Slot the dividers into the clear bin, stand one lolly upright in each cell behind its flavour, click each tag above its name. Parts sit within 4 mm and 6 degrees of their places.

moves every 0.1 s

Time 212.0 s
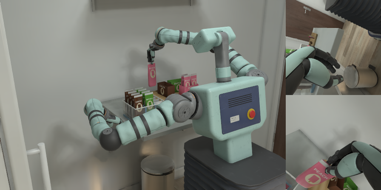C520 R507604673497600506452493587000t512534605i520545606m505546605e595573648 L458673597498593536404508474013t512473604i521447605m505448605e462640511

R487528486
R492519490e490507498
R497507495e495502497
hold
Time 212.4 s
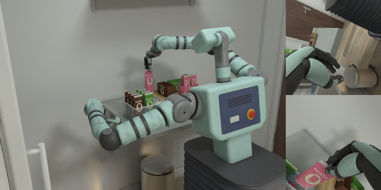C520 R503611670496600506452493587000t512534605i520545606m505546605e592576648 L458673597498593536404508474013t512473604i521447605m505448605e462640511

hold
hold
hold
hold
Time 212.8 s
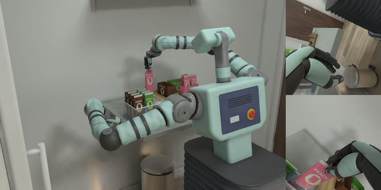C520 R503611670496600506451493587000t512534605i520545606m505546605e592576648 L458673597498593536404508474013t512473604i521447605m505448605e462640511

R503498500
hold
hold
hold
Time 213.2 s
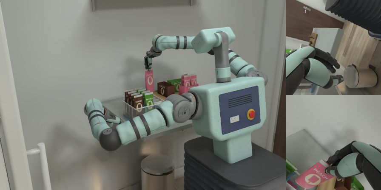C520 R504611670496600506451493587000t512534605i520545606m505546605e592576648 L458673597498593536404508474013t512473604i521447605m505448605e462640511

R502500499500502501500
R502502499500504501500
R501506499500505501500
R501512499499505501500
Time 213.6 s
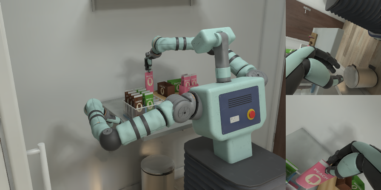C520 R504614670495600506457493590000t512534605i520545606m505546605e592576648 L458673597498593536404508474013t512473604i521447605m505448605e462640511

R502523500499504502500
R502533500500504502500
R502537500
R502536499
